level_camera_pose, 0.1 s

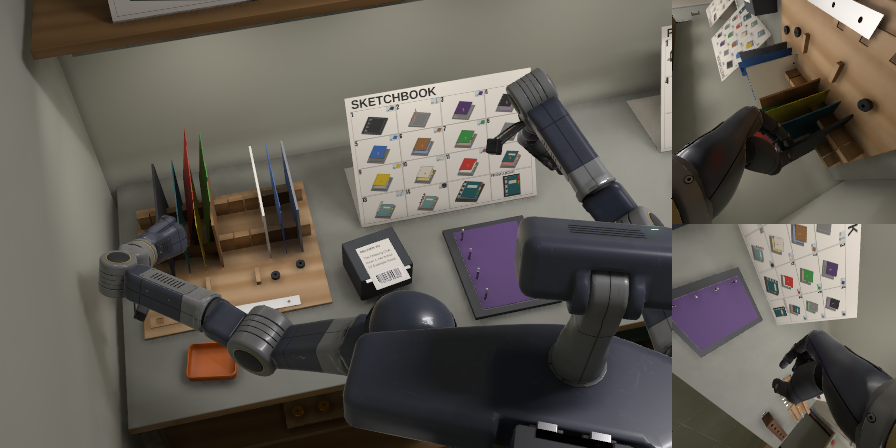R 376 1132 1057, 61 75 -24, -29 50 81, 9, tips 15 30 124, 15 64 126, 6 44 74, -10 40 66, -21 39 60. L -414 1274 1027, -40 51 76, -91 -13 -39, 1, tips 15 -38 124, 23 -54 125, 5 -53 124, -10 -42 56, -22 -41 51. Base. Camera 1422, -3 77 63, 100 4 0
R594783514561575476471550581009t500500500i500500500m500500500r500500500l500500500 L396818507460551576409487461001t500500500i500500500m500500500r500500500l500500500 B500500500

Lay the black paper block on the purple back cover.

L396820507460551576409487461000t500493498i499503499m501501500r500499500l500499499
